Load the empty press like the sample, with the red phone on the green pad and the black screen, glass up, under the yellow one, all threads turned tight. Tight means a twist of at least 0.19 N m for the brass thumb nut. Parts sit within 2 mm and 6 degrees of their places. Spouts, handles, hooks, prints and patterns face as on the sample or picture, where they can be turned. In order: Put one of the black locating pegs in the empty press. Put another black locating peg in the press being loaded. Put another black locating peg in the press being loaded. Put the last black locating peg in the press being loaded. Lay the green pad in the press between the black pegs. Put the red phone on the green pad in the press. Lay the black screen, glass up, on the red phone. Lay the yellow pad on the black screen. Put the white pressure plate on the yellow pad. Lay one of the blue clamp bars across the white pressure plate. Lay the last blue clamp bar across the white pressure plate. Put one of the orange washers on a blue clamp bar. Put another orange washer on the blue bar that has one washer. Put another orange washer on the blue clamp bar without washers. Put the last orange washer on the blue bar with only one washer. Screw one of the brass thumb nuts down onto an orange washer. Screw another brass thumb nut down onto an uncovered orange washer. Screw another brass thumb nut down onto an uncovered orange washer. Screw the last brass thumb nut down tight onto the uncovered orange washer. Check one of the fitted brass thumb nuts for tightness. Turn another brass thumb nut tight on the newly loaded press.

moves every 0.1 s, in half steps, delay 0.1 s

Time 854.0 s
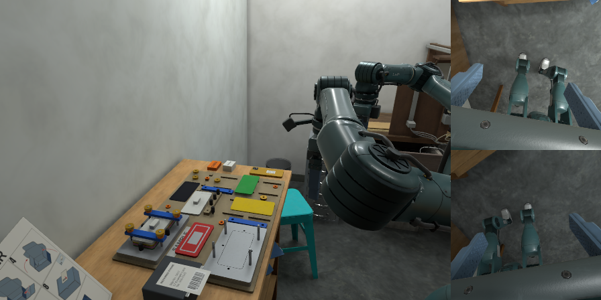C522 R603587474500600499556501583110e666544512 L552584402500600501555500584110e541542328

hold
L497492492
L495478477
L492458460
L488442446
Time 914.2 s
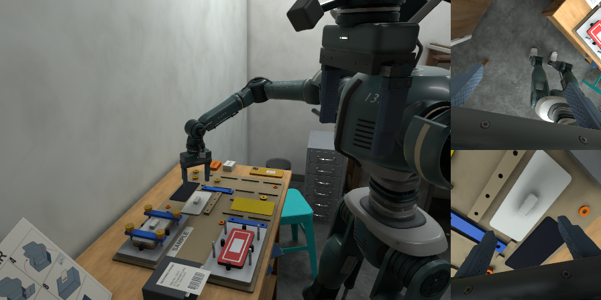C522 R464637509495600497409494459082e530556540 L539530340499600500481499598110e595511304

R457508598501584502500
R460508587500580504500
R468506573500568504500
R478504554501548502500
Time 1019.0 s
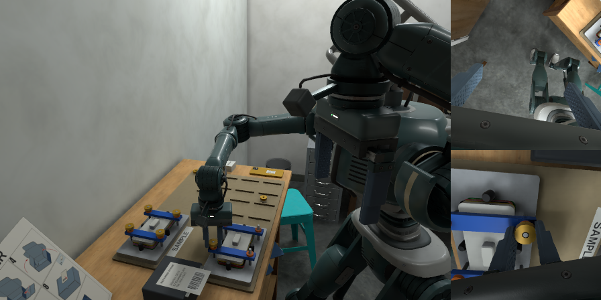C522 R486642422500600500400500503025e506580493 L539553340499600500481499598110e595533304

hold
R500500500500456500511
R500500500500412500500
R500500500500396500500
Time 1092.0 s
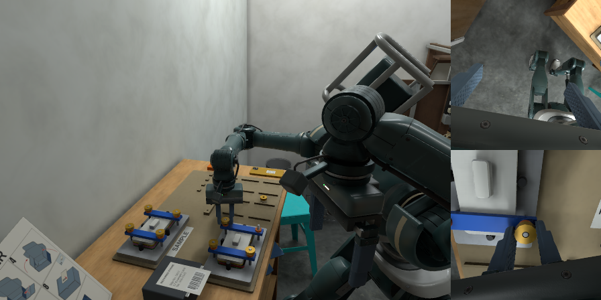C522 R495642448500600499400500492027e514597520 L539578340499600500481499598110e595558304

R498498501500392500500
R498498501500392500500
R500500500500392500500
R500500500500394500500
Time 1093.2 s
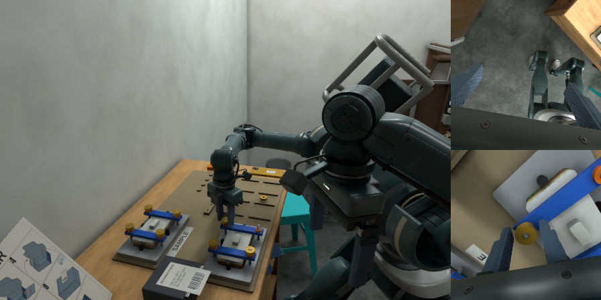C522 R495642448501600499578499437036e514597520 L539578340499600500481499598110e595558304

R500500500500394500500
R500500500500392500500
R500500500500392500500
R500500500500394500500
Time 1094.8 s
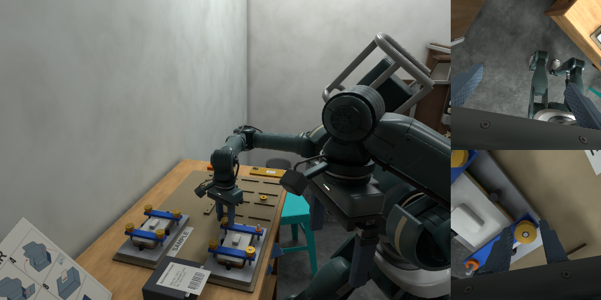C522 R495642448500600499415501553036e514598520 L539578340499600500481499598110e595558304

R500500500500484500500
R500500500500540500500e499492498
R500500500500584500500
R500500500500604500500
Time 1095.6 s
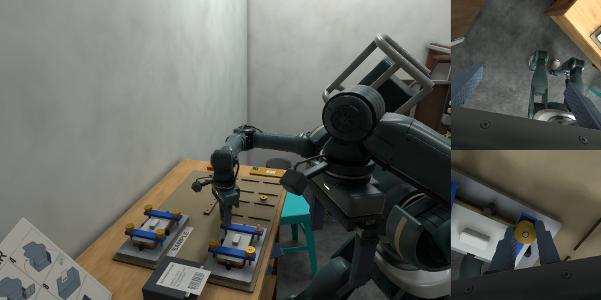C522 R495642448501600500471501596025e514598520 L539578340499600500481499598110e595558304

R498500501500608500500e500494500
R499500503500606500500
R499500503500608500500
R499500503500608500500
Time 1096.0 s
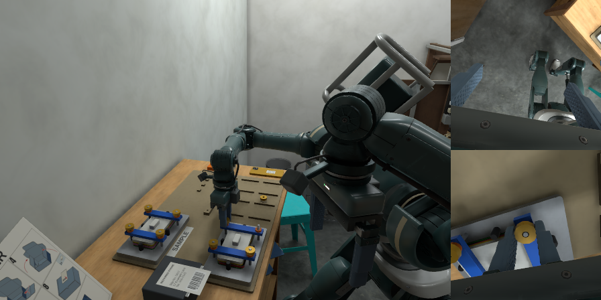C522 R495642448501600499547500588025e514598520 L539578340499600500481499598110e595558304

R499500503501606502500
R500500504503606501500
R500500504502608499500e500496500
R500500504500608500500
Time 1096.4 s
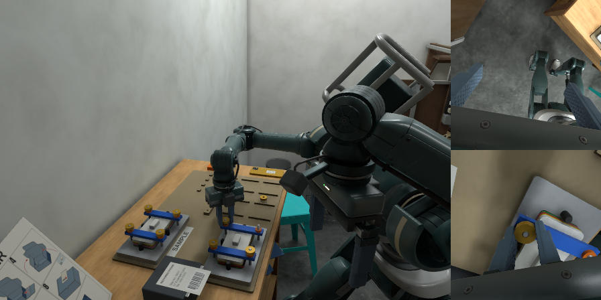C522 R495642447500600499596500528025e514598519 L539578340499600500481499598110e595558304

R500500504500608500500
R502500503502606499500
R502500503502608499500
R502500503502608499500e500494500
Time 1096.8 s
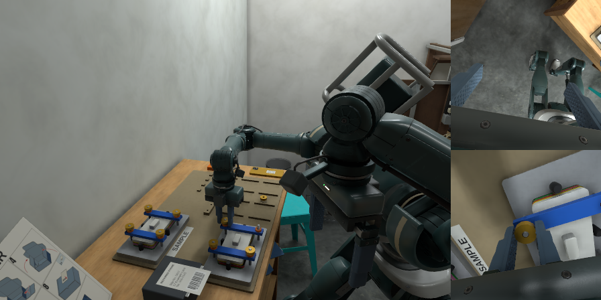C522 R494642447500600499587499451025e514598520 L539578340499600500481499598110e595558304

R502500503502606499500
R504500502502608499500
R504500502502608499500
R504500502500608500500
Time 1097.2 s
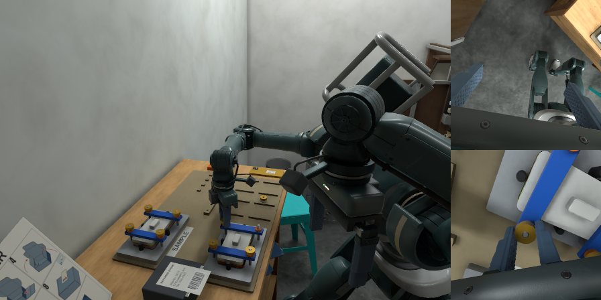C522 R494642448501600499526499403025e514597520 L539578340499600500481499598110e595557303

R504500502500606500500e500492500
R504500502502606499500
R504500502502606499500
R503500501502606499500
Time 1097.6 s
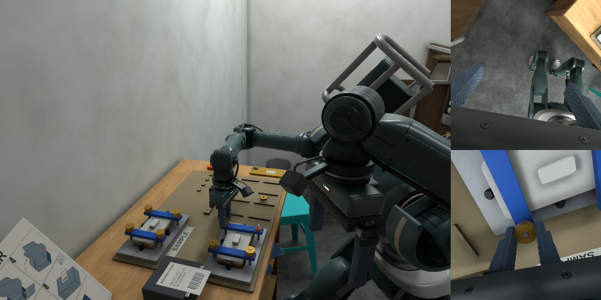C522 R494642448500600499449499414025e514597520 L539578340499600500481499598110e595558304

R503500501500608500500
R503500501500608500500
R503500501500600500500
R502500499500564500500
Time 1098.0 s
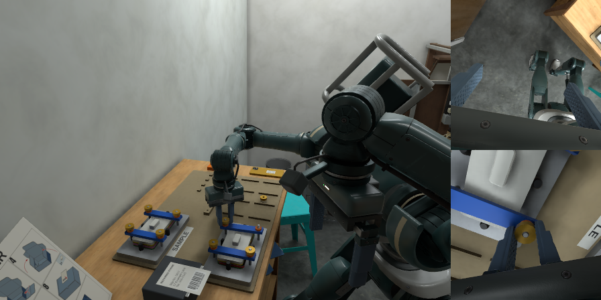C522 R495642448500600499403500475025e514597520 L539578340499600500481499598110e595558304

hold
R502500499500504500500
hold
hold
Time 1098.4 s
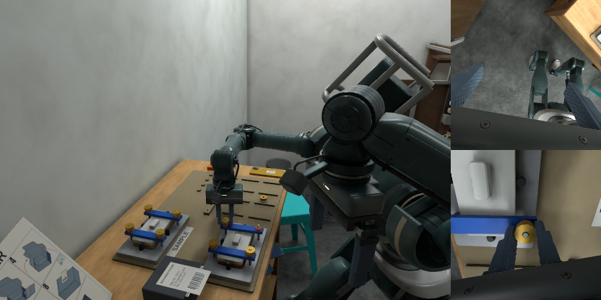C522 R495642448500600499400500504025e514597520 L539578340499600500481499598110e595558304

R502500499499458498511
R502500499499416498500
R500500500500400500500e500494500
R500500500500400500500
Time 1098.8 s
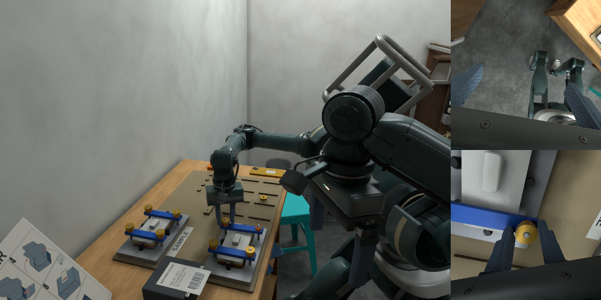C522 R495642448501600499403501475036e514598520 L539578340499600500481499598110e595558304

R500500500500400500500
R500500500500398500500
R498500501500400500500
R500500500500400500500
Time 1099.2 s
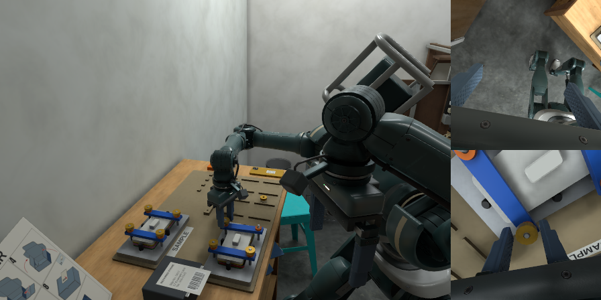C522 R495642448501600499447500415036e514597520 L539578340499600500481499598110e595558304

R500500500500398500500
R500500500500400500500
R500500500500400500500
R500500500500400500500
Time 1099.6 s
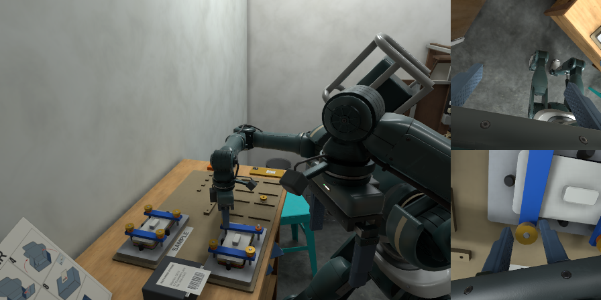C522 R495642448501600500517500402036e514598520 L539578340499600500481499598110e595558304

R500500500500400500500
R500500500499398498500
R500500500499398498500e500496500
R500500500500408500487
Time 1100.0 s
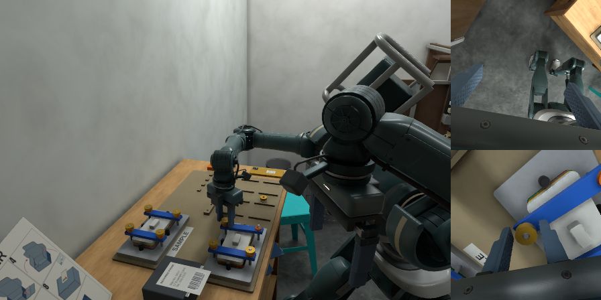C522 R495642448501600500580499440036e514598520 L539578340499600500481499598110e595558304

R500500500500442500500
R500500500500486500500
R500500500500542500500
R500500500500588500500
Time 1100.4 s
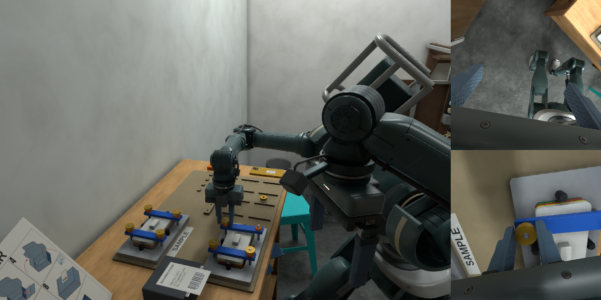C522 R495642448501600500597499474027e514598520 L539578340499600500481499598110e595558304

R500500500500608500500
R500500500500610500500e500496500
R500500500500610500500
R500500500501612502500
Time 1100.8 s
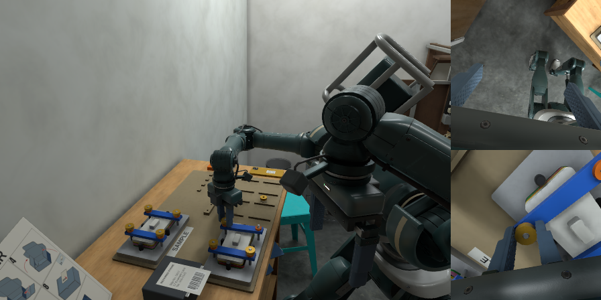C522 R495642448501600500560499420027e514598520 L539578340499600500481499598110e595558304

R500500500501612502500
R498500501500612500500
R499500503500612500500e501494502
R499502503500612500500
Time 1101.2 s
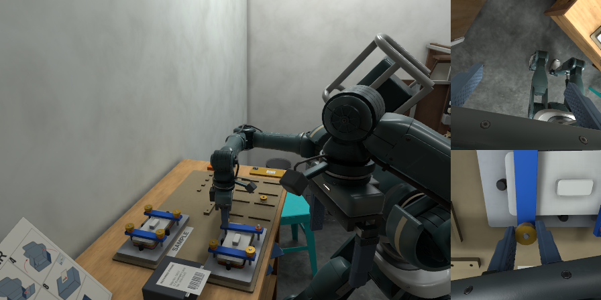C522 R495642448501600499482499402027e514598520 L539578340499600500481499598110e595558304

R499502503501612502500
R499502503503612501500
R499502503502612499500
R500502504500604500500
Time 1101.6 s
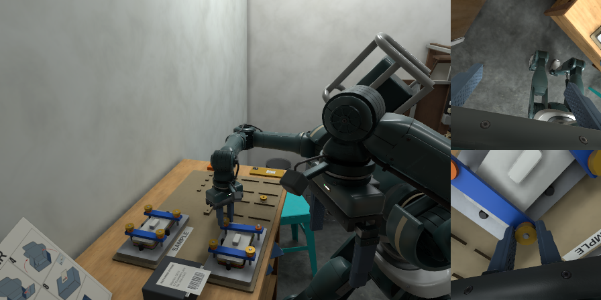C522 R495642448500600499415500447027e514597520 L539578340499600500481499598110e595558303

R500500504500566500500
R502500503502526499500
hold
hold
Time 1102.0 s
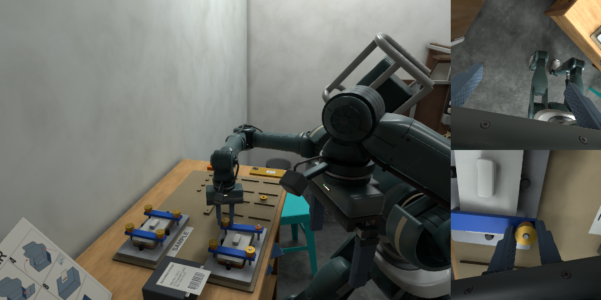C522 R495642447500600499400500494027e514598520 L539578340499600500481499598110e595558303

R500500500500500500500
hold
hold
hold
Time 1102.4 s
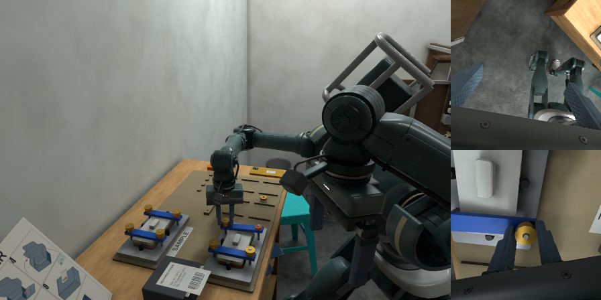C522 R495642447500600499400500495027e514598520 L539578340499600500481499598110e595558304

hold
R500500500500500500511
hold
hold
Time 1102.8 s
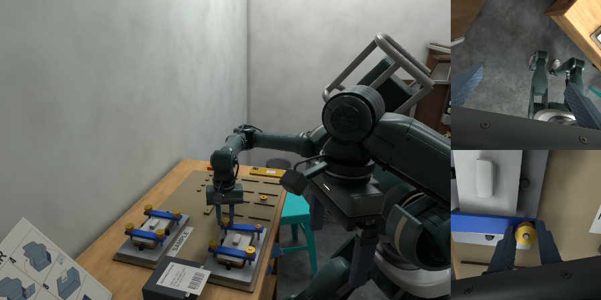C522 R495642447500600499400500495028e514598520 L539578340499600500481499598110e595558304

hold
hold
hold
R500498500 L500498500
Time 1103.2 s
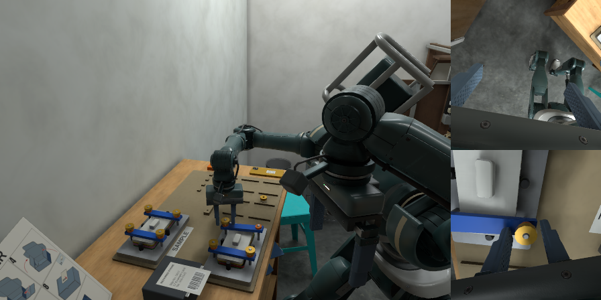C522 R495642447500600499400500495038e514598520 L539578340499600500481499598110e595558304

R500490500e500490500 L500490500e500490500
R500476500e500476500 L500476500e500476500
R500464500e500464500 L500464500e500464500
R500454500e500458500 L500454500e498458501
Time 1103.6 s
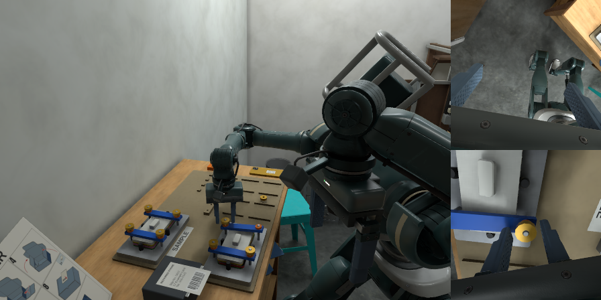C522 R495639447500600499400500495038e514593520 L539574340499600500481499598110e595553304

R500448500e500454500 L500448500e499454503
R500452500e500456500 L500454500e499456503
R500458500e500460500 L500460500e500460500
R500462500e500460500 L500462500e500462500
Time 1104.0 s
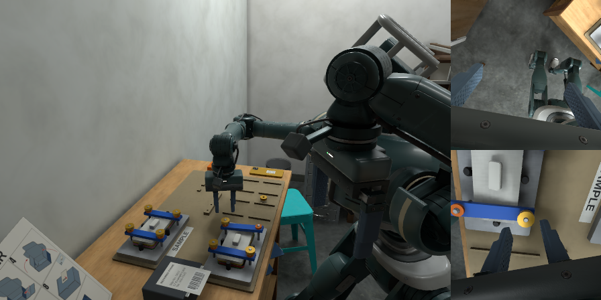C522 R495628448500600499400500495038e514584520 L539564340499600500481499598110e595544304

R500462500e500462500 L500462500e500462500
R500464500e500464500 L500462500e500462500
R500466500e500464500 L500464500e501464497
R500460500e500458500 L500460500e500460500
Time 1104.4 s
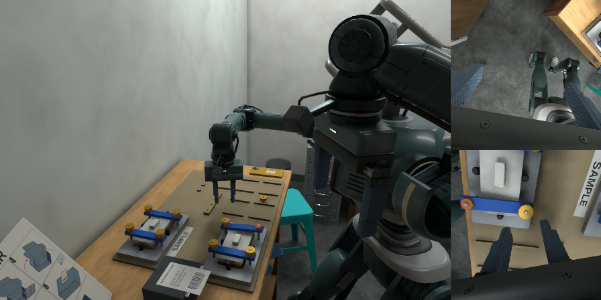C522 R495621448500600499400500495038e514578520 L539557340499600500481499598110e595537304

R500462500e500460500 L500462500e500462500
R500462500e500464500 L500464500e500462500
R500460500e500462500 L500462500e500460500
R500460500e500460500 L500462500e502460499
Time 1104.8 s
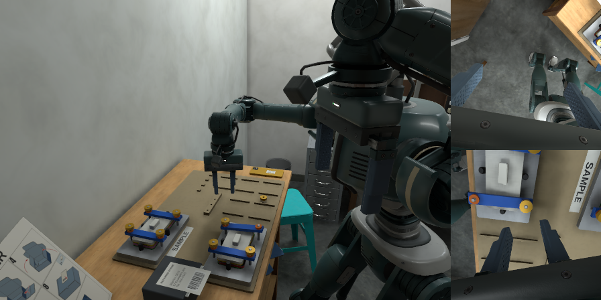C522 R495613448500600499400500495038e514569520 L539548340499600500481499598110e595529304

R500460500e500458500 L500458500e500460500
R500464500e500460500 L500462500e500462500
R500470500e501466502 L500470500e501466497
R500484500e501478502 L500484500e502478496
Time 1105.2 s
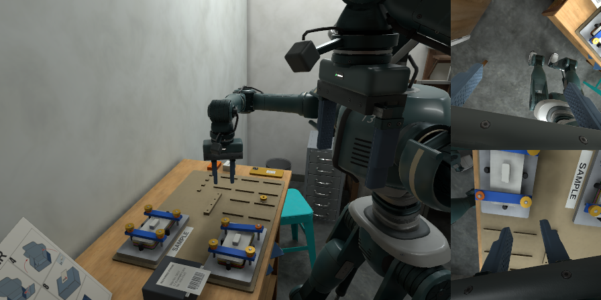C522 R495604447500600499400500495038e514560520 L539540340499600500481499598110e595521304

Le501490497
hold
hold
hold
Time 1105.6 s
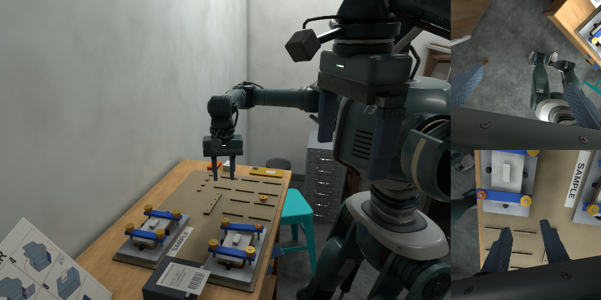C522 R495603447500600499400500495038e514557520 L539538340499600500481500598110e595518303

hold
R510510517500488500500
R522524536500472500500
R536540555500450500500 L500500500
R543550568500430500500
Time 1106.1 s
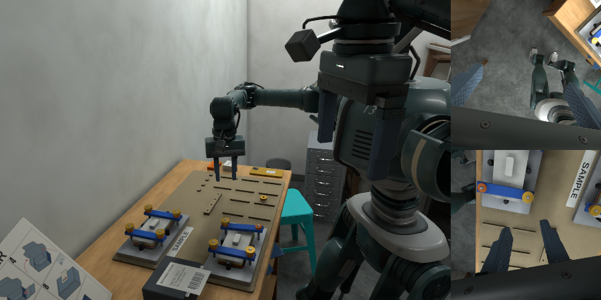C522 R497605451500600499401500485038e516559524 L539538340499600500481499598110e595518303

R548558576502418499500
R549558578500414500500
R551558581500412500500
R551558582500412500500
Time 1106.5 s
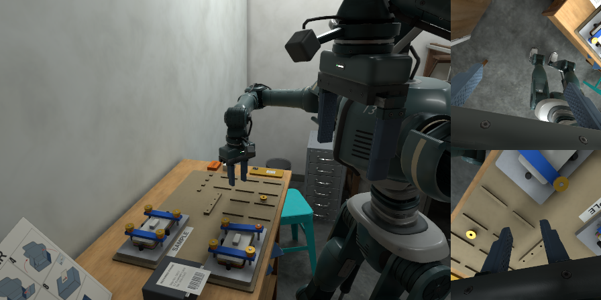C522 R508619469500600499430499429038e533563543 L539538340499600500481499598110e595518303

R552560579500410500500
R551558577500410500500
R549556578500412500500
R550558580500412500500
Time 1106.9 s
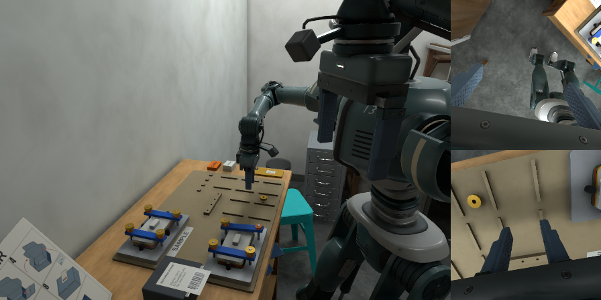C522 R517630484500600499480499402038e547562552 L539538340499600500481499598110e595518303

R546554573500414500500
R540544562500420500500
R529534548500440500500
R521524532500462500500
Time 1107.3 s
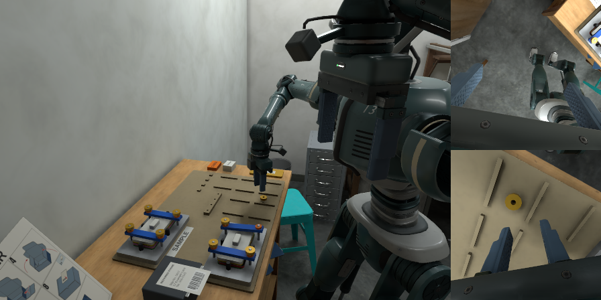C522 R527641500500600499541499409038e563557559 L539538340499600500481499598110e595518303

R510512517500482500500
R503504505500494500500
hold
hold
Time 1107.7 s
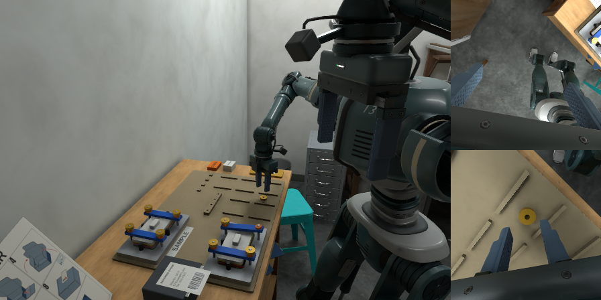C522 R530645504500600499557499418038e567555560 L539538340499600500481499598110e595518303

hold
R502516499500494500500
R503534498500490500500
R503544498500490500500
R502544499500492500500
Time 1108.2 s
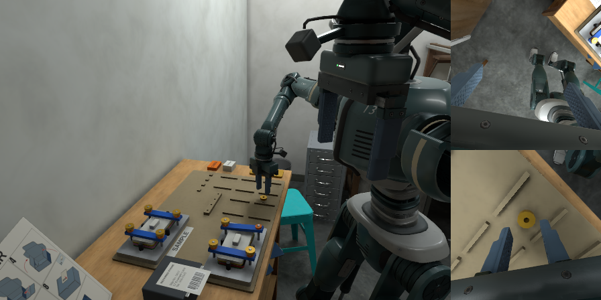C522 R530648504500600499560499420038e566557559 L539538340499600500481499598110e595518303

R502538499500494500500
R502528499
R500514500
hold
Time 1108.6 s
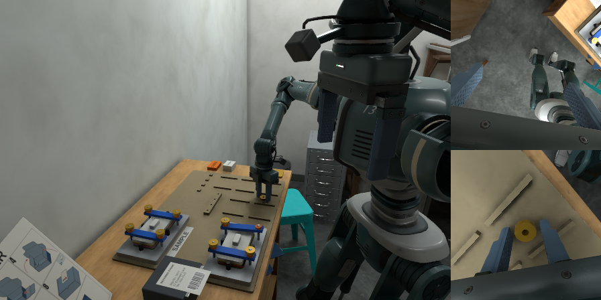C522 R530656504500600499563499423038e562560558 L539538340499600500481499598110e595518303

hold
hold
hold
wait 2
R500500500500500500486
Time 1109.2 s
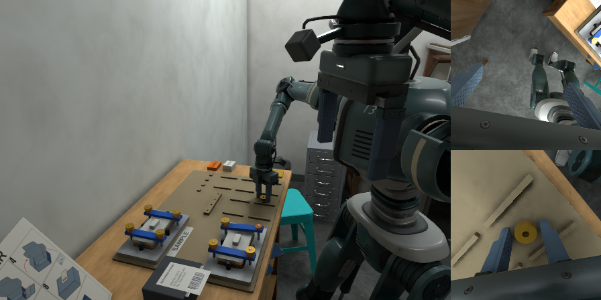C522 R530657504500600499563499422038e562560558 L539538340499600500481499598110e595518303

hold
hold
hold
R499494498500496500500
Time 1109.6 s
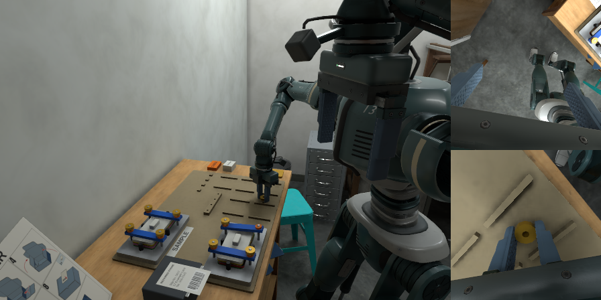C522 R530657504500600499563499422025e562560558 L539538340499600500481499598110e595518303

R499482494500492500500
R497472486500474500500
R496470477500448500500
R494470465500426500500
